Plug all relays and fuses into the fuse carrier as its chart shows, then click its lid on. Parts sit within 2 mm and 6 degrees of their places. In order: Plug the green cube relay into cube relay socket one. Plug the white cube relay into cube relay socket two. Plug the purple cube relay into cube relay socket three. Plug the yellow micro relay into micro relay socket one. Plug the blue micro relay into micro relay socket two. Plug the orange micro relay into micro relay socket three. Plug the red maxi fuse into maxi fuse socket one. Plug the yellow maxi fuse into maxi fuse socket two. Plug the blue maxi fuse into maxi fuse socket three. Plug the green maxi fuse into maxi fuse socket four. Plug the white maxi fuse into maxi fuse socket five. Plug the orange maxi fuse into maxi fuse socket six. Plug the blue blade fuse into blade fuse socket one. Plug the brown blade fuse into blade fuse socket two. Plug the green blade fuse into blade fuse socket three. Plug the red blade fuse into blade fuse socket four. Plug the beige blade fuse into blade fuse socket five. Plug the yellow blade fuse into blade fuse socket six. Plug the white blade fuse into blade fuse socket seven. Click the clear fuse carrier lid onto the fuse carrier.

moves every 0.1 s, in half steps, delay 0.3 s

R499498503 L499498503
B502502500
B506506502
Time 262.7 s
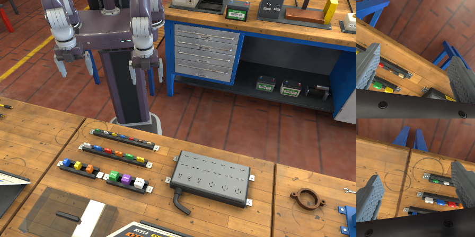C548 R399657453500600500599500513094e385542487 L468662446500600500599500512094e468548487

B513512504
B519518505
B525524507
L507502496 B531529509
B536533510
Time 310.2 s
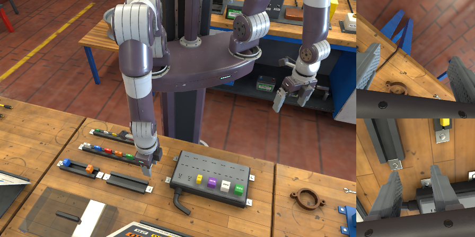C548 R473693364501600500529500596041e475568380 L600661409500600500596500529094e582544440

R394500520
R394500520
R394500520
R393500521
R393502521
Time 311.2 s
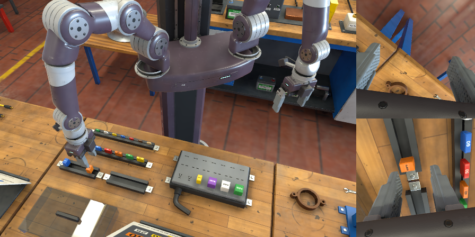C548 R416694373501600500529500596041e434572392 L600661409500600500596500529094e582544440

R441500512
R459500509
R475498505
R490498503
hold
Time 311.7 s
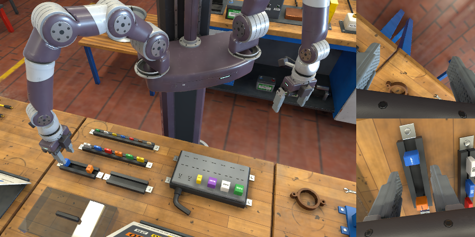C548 R396694377501600500529500596041e422576398 L599661409500600500596500529094e582544440

hold
R501510502500500500497
R500524500500500500494
R502536499
R503542501
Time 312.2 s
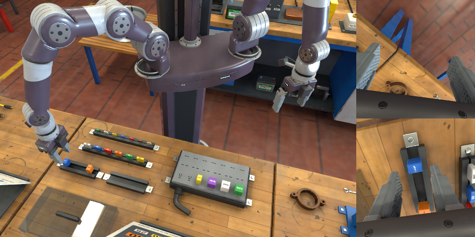C548 R394694377500600500529500596041e421577399 L600661409500600500596500529094e582544440

R501534502
R501520502
R501506502
hold
hold
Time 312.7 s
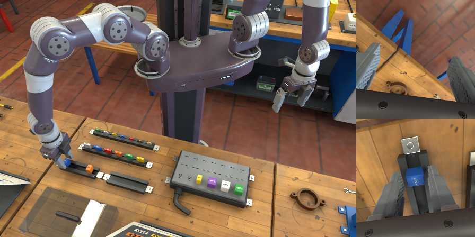C548 R393704377500600500529500596035e418585397 L599661409500600500596500529094e582544440

R501498502500500500465
hold
hold
hold
R501496502
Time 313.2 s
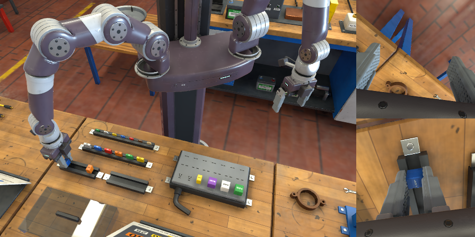C548 R393705377500600500529500596022e418586397 L599661409500600500596500529094e582544440

R501486502
R503474501
R507456501
R513442499
R533442498
R552452494
R572466490
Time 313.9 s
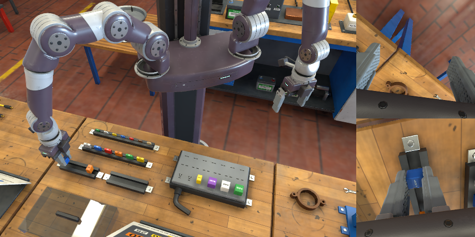C548 R394700377500600500529500596022e420582398 L599661409500600500596500529094e582544440

R589478487
R601488485
R608496484
R610498485
R609498486
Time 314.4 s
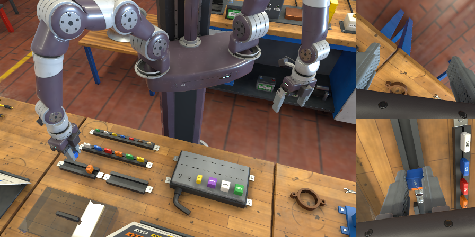C548 R409689375499600500529500596022e431570396 L599661409500600500596500529094e582544440

R609500486
R610500485
R609498483
R609498486
R609500486
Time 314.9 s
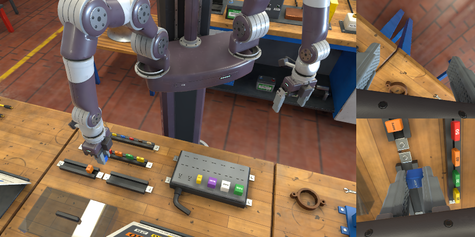C548 R437688370499600501529500596022e448565389 L600661409500600500596500529094e582544440

R610500485
R610500485
R606502485
R606506485
R609508486
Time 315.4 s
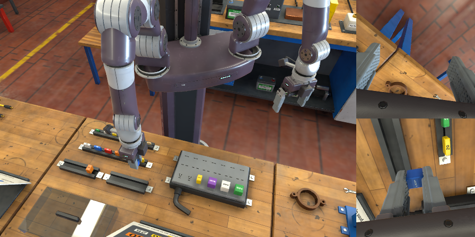C548 R466688366499600501529500596022e469564384 L600661409500600500596500529094e582544440

R604510486
R593512487
R577512490
R560508492
R541504496
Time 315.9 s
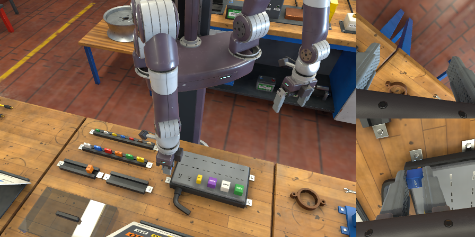C548 R495690362499600500529500596022e489567382 L600662409500600500596500529094e582544440

R523502496
R511500499
hold
hold
hold
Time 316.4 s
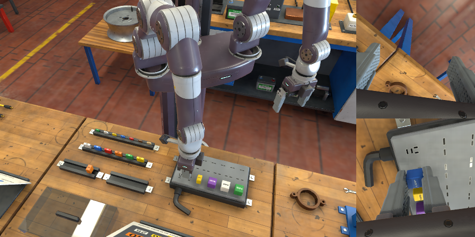C548 R509692360500600500529500596022e499571382 L600662409500600500596500529094e582544440

hold
R498500501
R497500502
hold
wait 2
R500500500
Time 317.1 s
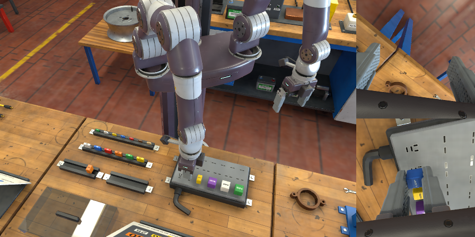C548 R509692360500600500529500596022e499571382 L600662409500600500596500529094e582544440

R502506499
R503508501
R503510501
R503508501
R504508500
R503508501
R499508503
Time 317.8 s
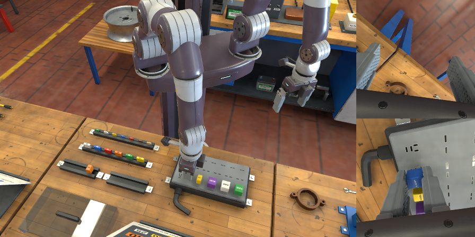C548 R510695359500600501529499596022e500573381 L600662409500600500596500529094e582544440

R498508501
R498510501
R498512501
R498512501
R498516501
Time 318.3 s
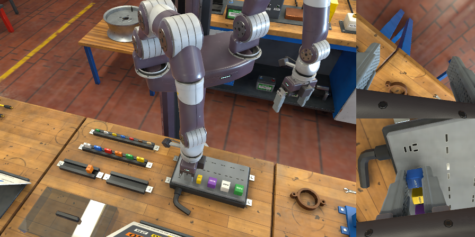C548 R511696359500600500529500596022e500574381 L600661409500600500596500529094e582544440

R498518501
R498516501
R498512501
hold
hold
